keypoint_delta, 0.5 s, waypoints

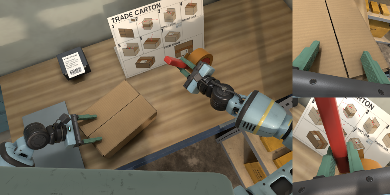R 131 751 413, -55 31 78, 49 -64 59, 22. L -201 833 181, 80 55 25, 30 -2 -95, 80. Base. Camera 967, -1 94 34, 100 1 0

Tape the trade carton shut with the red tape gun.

R450488503492433514480474489 L500503500497502504499503496 B500500500
